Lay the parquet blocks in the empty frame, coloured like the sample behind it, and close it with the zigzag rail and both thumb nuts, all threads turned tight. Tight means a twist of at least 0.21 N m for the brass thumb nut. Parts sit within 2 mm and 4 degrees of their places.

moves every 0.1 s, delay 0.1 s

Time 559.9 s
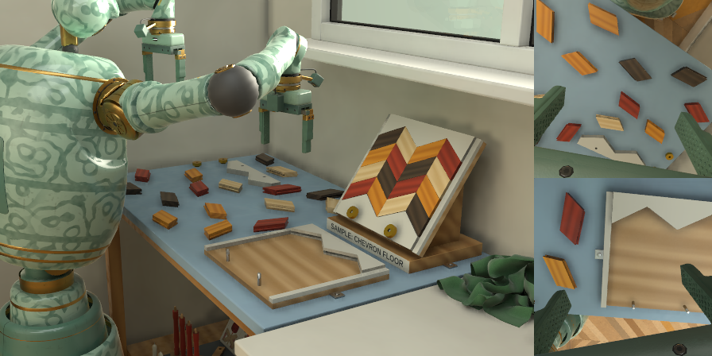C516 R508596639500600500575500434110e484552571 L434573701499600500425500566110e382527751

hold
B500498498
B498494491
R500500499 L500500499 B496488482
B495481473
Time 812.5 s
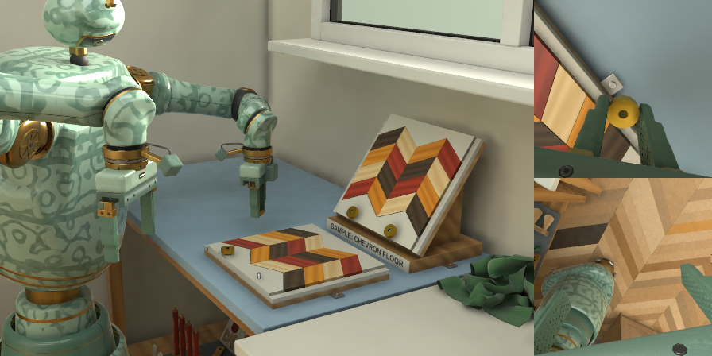C516 R447604511500600500472500404110e377540495 L493640645500600501528499596028e483588719

L504499447499480500500e516500450
L504499448499480500500e512500450
L503499448499480499500e509498450
L503499447499480499500
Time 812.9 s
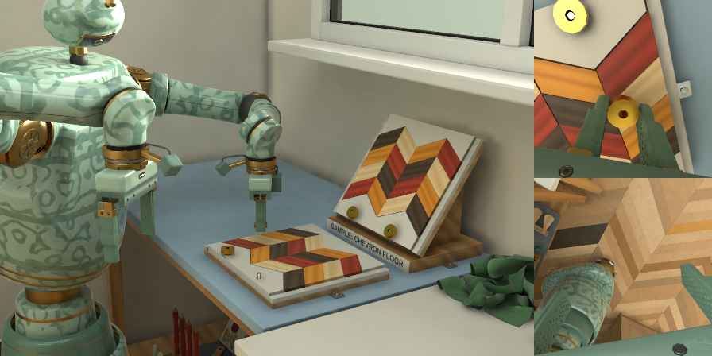C516 R447604511500600500472500404110e377540495 L495640618500600501494499600028e492586690

L503499448498480500500
L503499448498479500500
L503502448499479500500
L503503449499480500500
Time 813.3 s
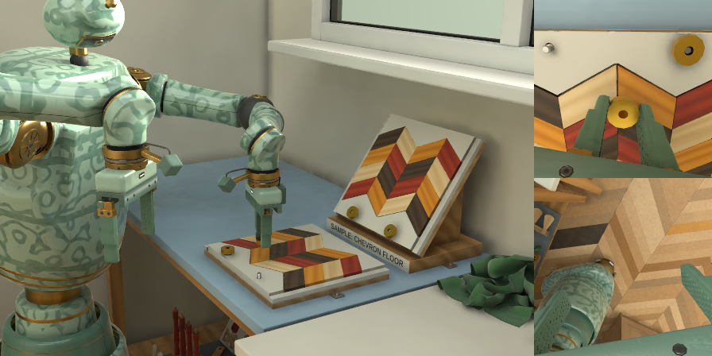C516 R447604511500600500472500404110e377540495 L497640598500600501467499594028e492584673

L502504457499482500500e487503458
L501504467499484500500
L501503483499490499500
L501501496
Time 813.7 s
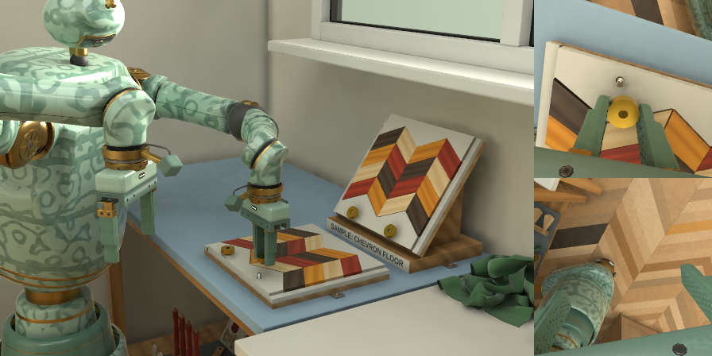C516 R447604511500600501472501404110e377540495 L497641581500600501444499583028e487584653

hold
L500500501499500501500
hold
L499500500
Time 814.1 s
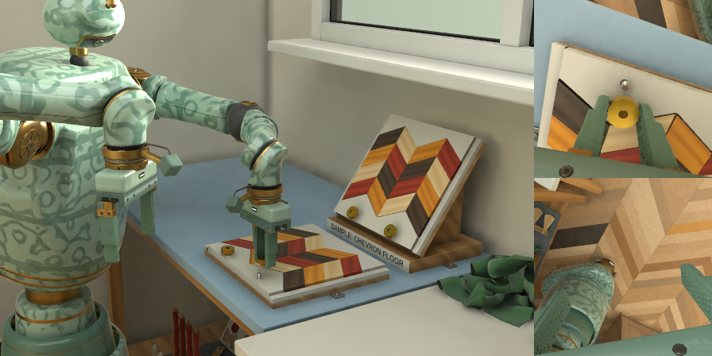C516 R447604511500600501472501404110e377540495 L498642580500600500443500582028e487584652

L495503496500501500500
L491506492501502500500
L493506494
L497505498
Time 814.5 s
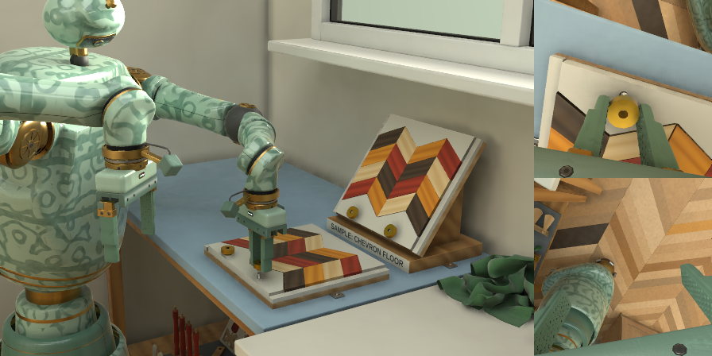C516 R447604511500600501472501404110e376540495 L495644578500600501445499583028e486585650

L499505500
L500505500
L500505500
L500506500
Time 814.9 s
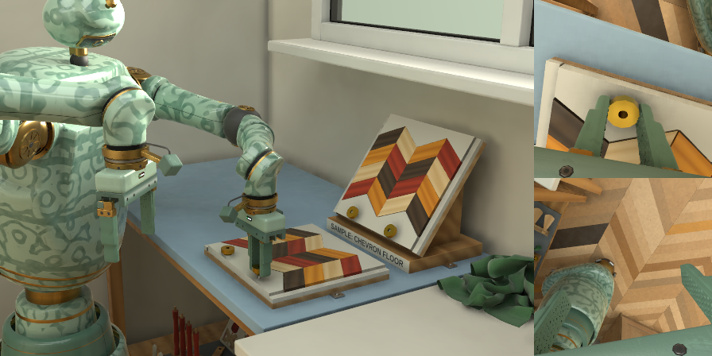C516 R447604511500600501472501404110e377540495 L495645578500600501445499583027e485586649

L500505500
hold
hold
hold
L500502500499523500500
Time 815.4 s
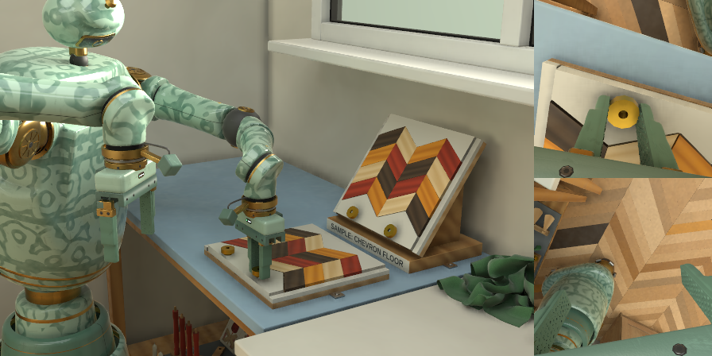C516 R447604511500600501472501404110e377540495 L495647578500600501445499583027e485587649

L501502500499546500500
L501502500500554500500
L500502500500555500500
L500502500500555500500
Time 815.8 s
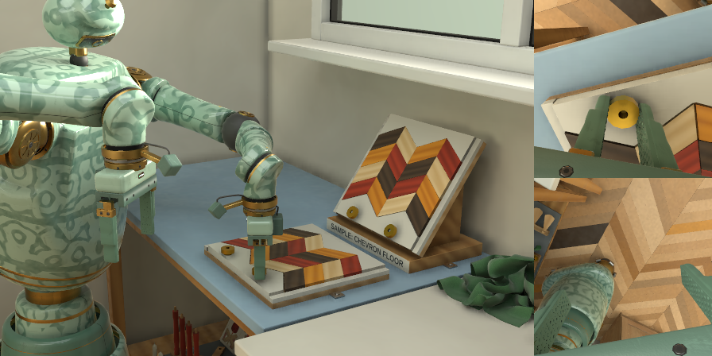C516 R447604511500600501472501404110e376540495 L495647578500600501507499600027e484589649

L500502500500556500500
L501502501500556501500
L501502501500555501500
L501502501500555500500
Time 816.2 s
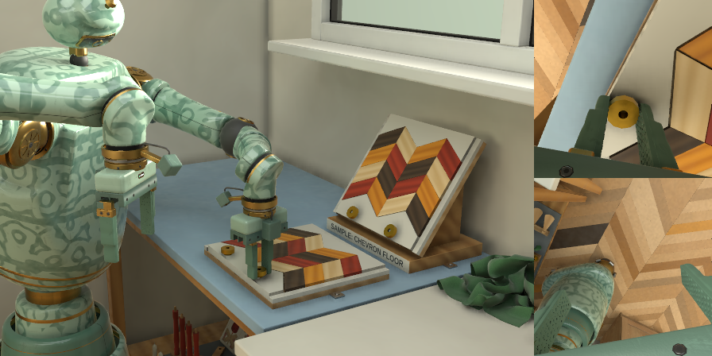C516 R447604511500600501472501404110e376540495 L495647578500600501579500562027e483593649

L501502501500555500500
L501502501500555500500
L501502501500555500500
L501502501500555501500
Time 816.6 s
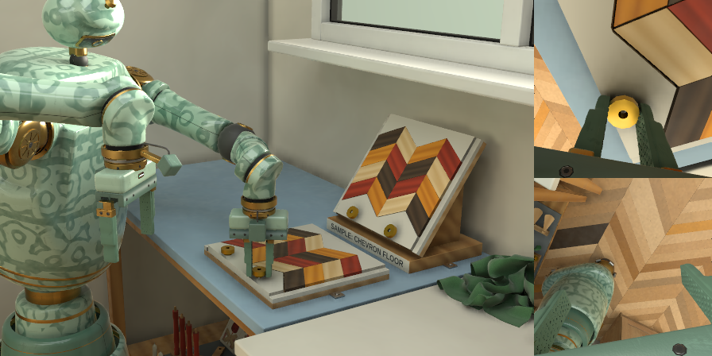C516 R447604511500600501472501404110e376540495 L495647578500600501599500483027e482596648

L502502501500555501500
L502502501500555500500
L502502501500555500500
L502502501500556500500
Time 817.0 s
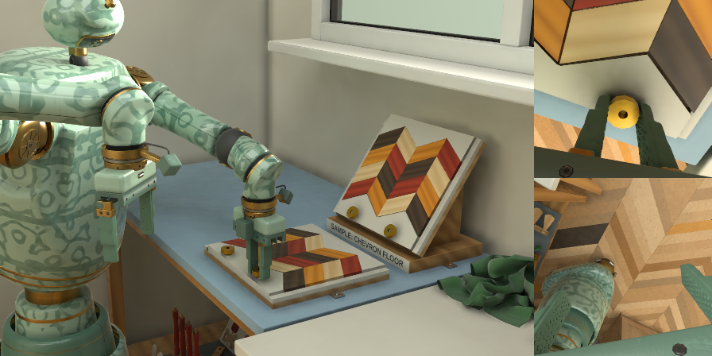C516 R447604511500600501472501404110e376540495 L495647578499600501554501416027e481599648

L502502501500556500500
L502502501500555500500
L502502501499555500500
L502502501499555500500
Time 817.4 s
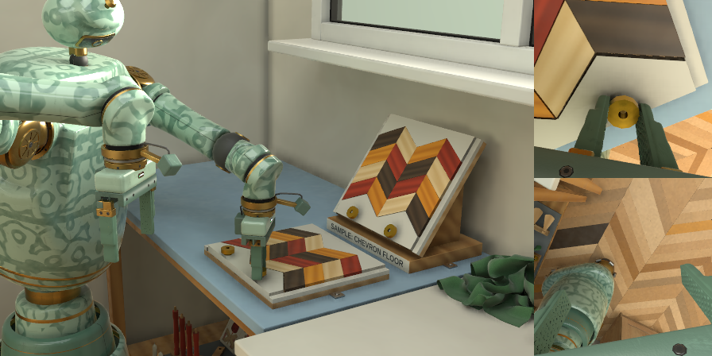C516 R447604511500600501472501404110e377540495 L495647578500600501473501404027e479601647

L502502501500555500500
L502502501500555500500
L502502500500555500500
L502502500500555500500
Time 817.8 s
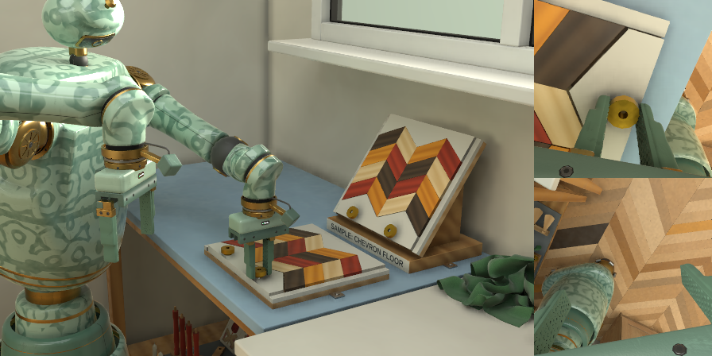C516 R447604511500600501472501404110e377540495 L495647578500600501410500456027e478603647

L502502500500551501511
L502502500500532501500
L501500500
L499498501
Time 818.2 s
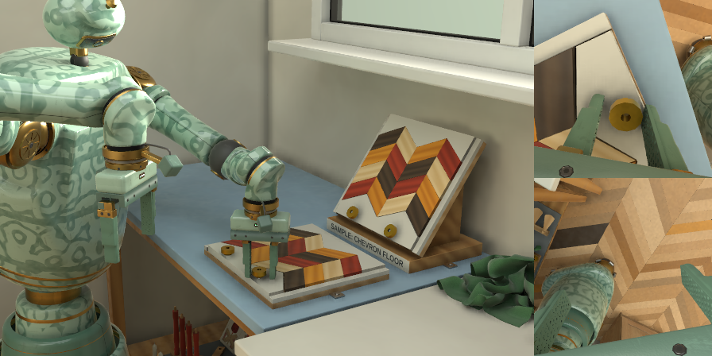C516 R447604511500600501472501404110e377540495 L495648578499600501401499514038e477605646

hold
hold
hold
L500499500500477499500e498501500
L500499500500454499500
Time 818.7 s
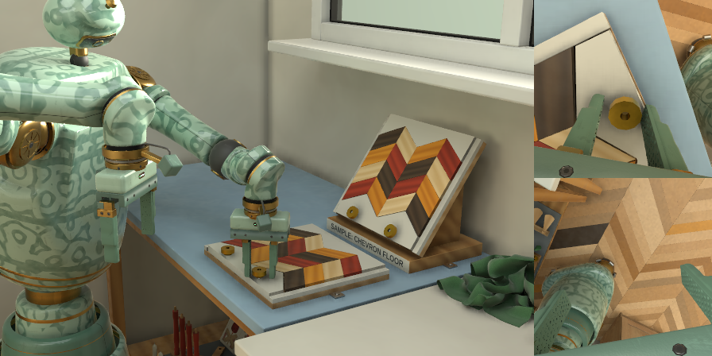C516 R447604511500600501472501404110e376540495 L495647578499600501401499514038e477605646

L499500500500447500500
L500500501500446500500
L500499501500445500500
L499499500500445500500
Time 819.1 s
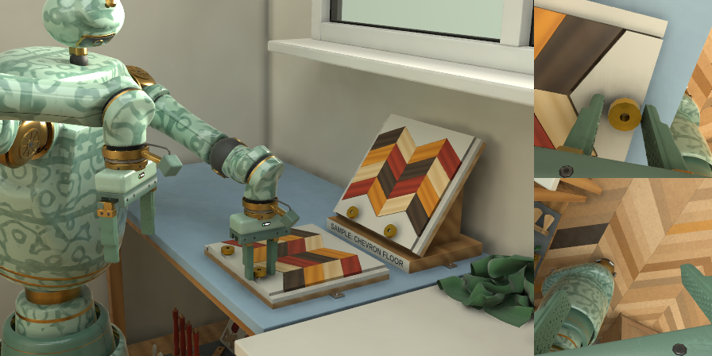C516 R447604511500600501472501404110e377540495 L495647578500600501419500442038e478604647

L499499500500445500500
L500499500500445500500
L500499500500446500500
L500500501501445500500
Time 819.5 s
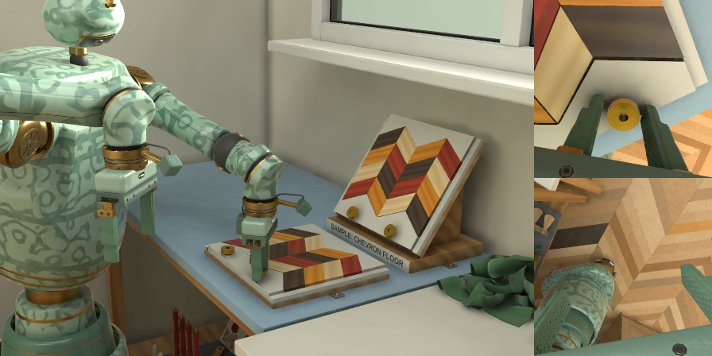C516 R447604511500600501472501404110e377540495 L495647578499600500500500400038e480600648

L499499500501446500500e501497500
L499499500500446500500
L499500500500445500500
L500500500500445499500
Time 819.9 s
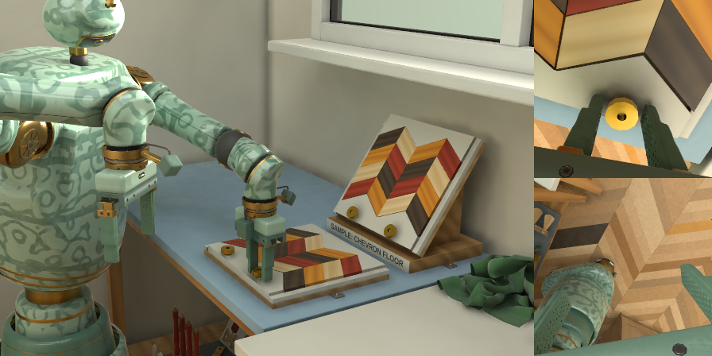C516 R447604511500600501472501404110e377540495 L495647578499600500574501433038e481598648

L500499500500446500500
L499499501500446500500
L500499501500446500500
L500499500500445500500
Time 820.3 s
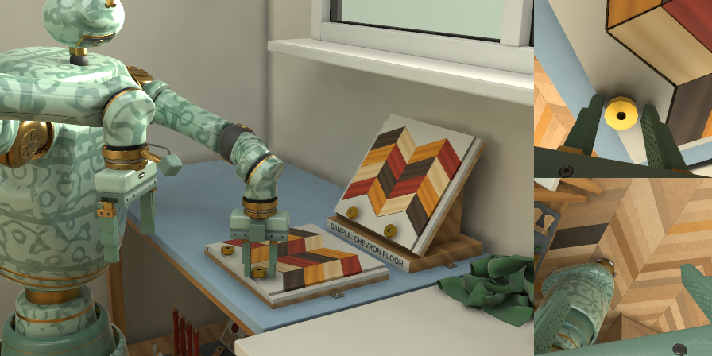C516 R447604511500600501472501404110e377540495 L495647578500600500600500499038e482596649

L499499500500445500500
L499499500500446500500
L500499500500446500500
L500499500500445500500
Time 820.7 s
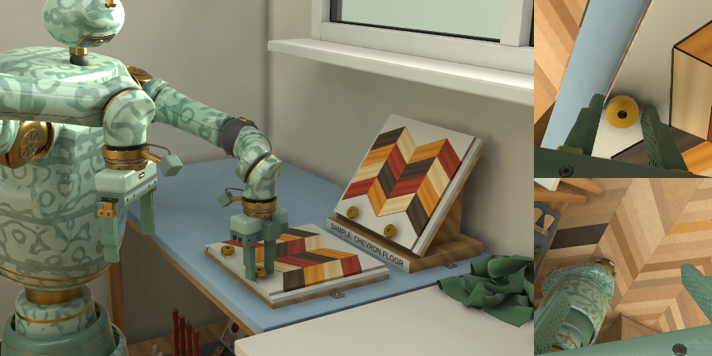C516 R447604511500600501472501404110e377540495 L495647578500600501568500574038e483592649

L499500500500446500500
L499499501500446500500e502495501
L500499501500446500500
L500499500500449500481
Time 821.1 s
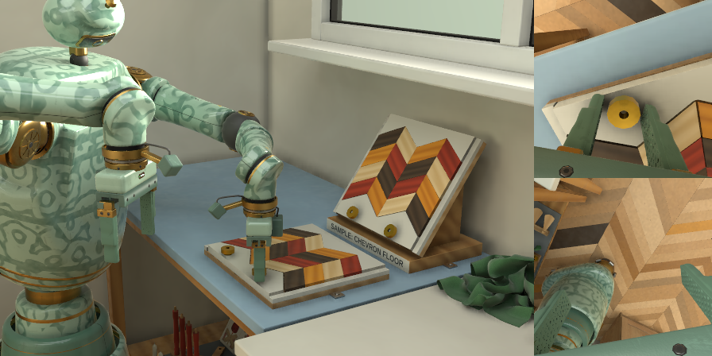C516 R447604511500600501472501404110e377540495 L495647578500600501491499600038e484589649

L500499500500468500500
L499500499499489500500
hold
hold
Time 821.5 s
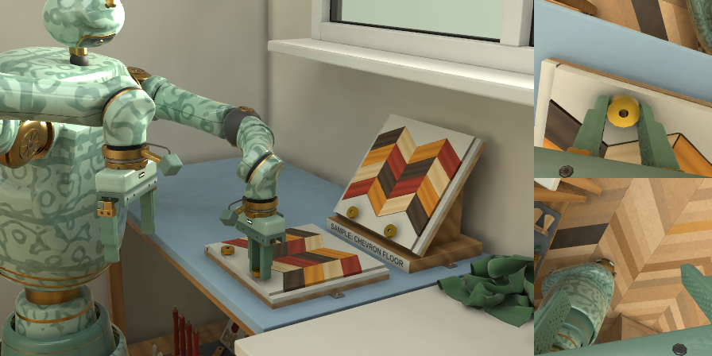C516 R447604511500600501472501404110e377540495 L495647578500600501444499583029e485587649

hold
L499500499499524500500
L499500499499548500500
L499500499499555500500
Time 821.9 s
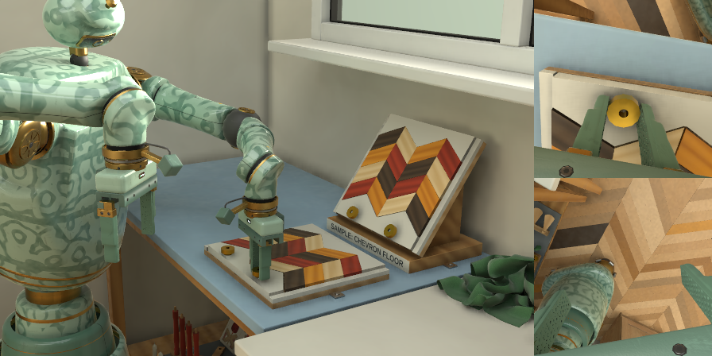C516 R447604511500600501472501404110e377540495 L495647578500600501465499594029e485587649

L499500500500556500500
L499500500500555500500
L499500500500555501500
L499500501500555501500
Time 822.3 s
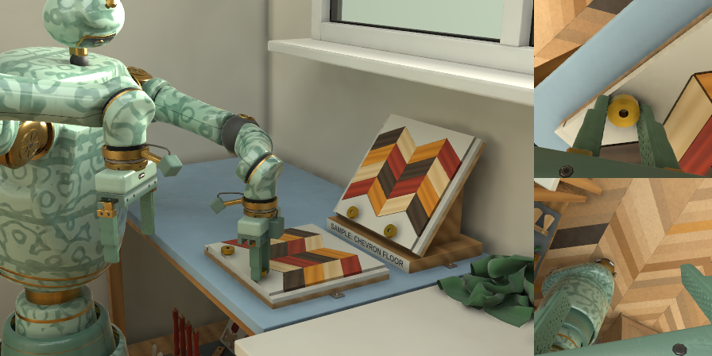C516 R447604511500600501472501404110e376540495 L495647578500600501547499588029e484591649

L499500501500555500500
L500500502500555500500
L500500502500555501500
L501500502500554501500
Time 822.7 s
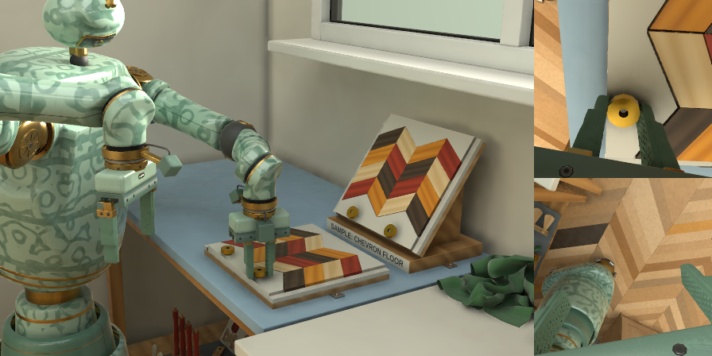C516 R447604511500600501472501404110e376540495 L495647577500600501597500524029e483594648

L501500502500555501500
L501500503500555500500
L502500503500554500500
L502500502500555500500
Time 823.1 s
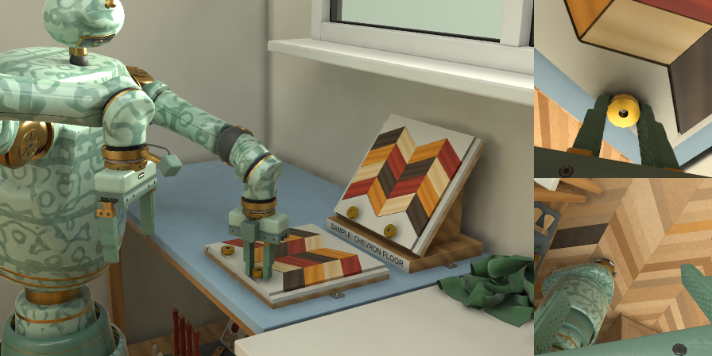C516 R447604511500600501472501404110e376540495 L494647577499600500583501444029e481598648

L503500502500555499500
L503500502500555499500
L503500502500554499500
L503500502500554499500
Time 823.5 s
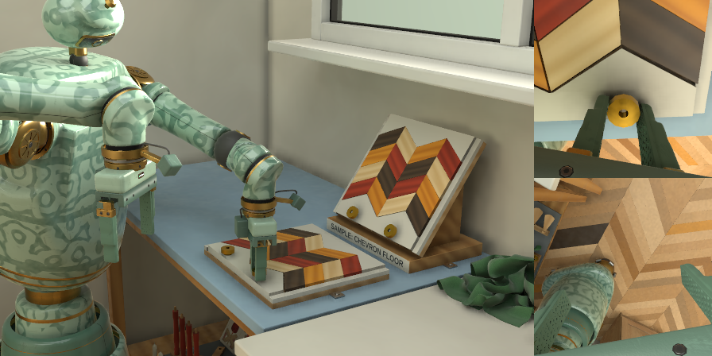C516 R447604511500600501472501404110e377540495 L494647578499600501513501401029e480600648

L504500501500554499500
L504500501499555500500
L503500500499555500500e495508498
L503500500499555499500
